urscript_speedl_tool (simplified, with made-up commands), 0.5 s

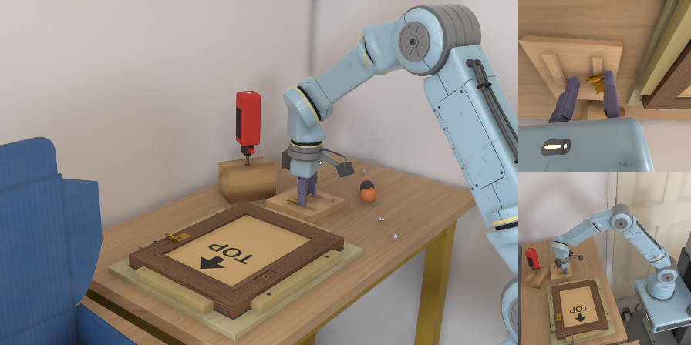R 98 517 1183, 0 100 0, -44 0 -90, 38. Camera 543, 1 37 93, 100 -2 0

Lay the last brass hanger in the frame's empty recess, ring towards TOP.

speedl(in_tool([0.000, 0.000, 0.001, 0.00, 0.00, 0.00]), a=5)
rq_move(176)
